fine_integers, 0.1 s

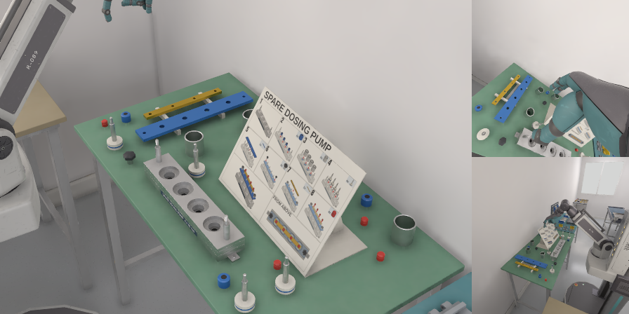R 496 176 454, 0 0 -100, 100 0 0, 90, tips 15 -5 122, 24 100 120, 6 100 123, -9 32 79, -18 32 71. Base. Camera -15 -1318 1220, 38 68 -63, 87 -49 -1
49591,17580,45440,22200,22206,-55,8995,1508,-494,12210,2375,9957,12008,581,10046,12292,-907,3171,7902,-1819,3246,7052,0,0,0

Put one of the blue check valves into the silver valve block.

50774,19256,43247,22383,22002,-54,7178,1508,606,12210,2375,9057,12308,581,8945,12292,-917,3145,7769,-1758,3291,7051,0,0,0
